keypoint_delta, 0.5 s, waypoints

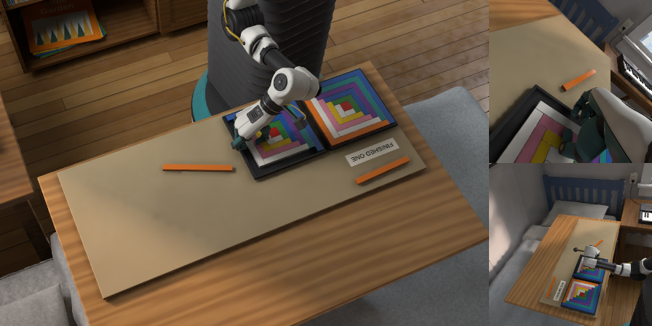R 83 1537 965, 1 100 -1, -90 0 -43, 13, tips 18 27 106, 17 67 107, 7 44 74, -10 41 66, -22 39 60. Base. Camera 1563, 4 86 51, 100 -4 0

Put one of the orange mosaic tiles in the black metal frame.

R539477492500500509499500494t500500500i500500500m500500500r500500500l500500500 B500500500
